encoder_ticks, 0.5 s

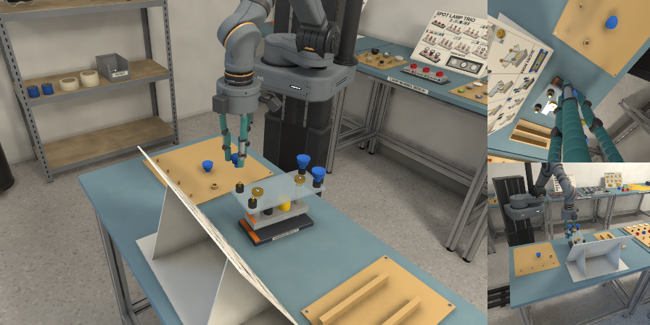R joints -67 66 35 96 -16 57 20, 513 144 181, -1 -1 -100, -56 -83 1, 33. Torso joints 870. Base. Camera 1168 622 678, -69 -48 -54, -58 81 2
1290,2803,2451,3144,1871,2694,2271,33,870,0,0,2048

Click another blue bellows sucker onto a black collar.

1339,2691,2508,3016,1852,2773,2304,31,870,0,0,2048
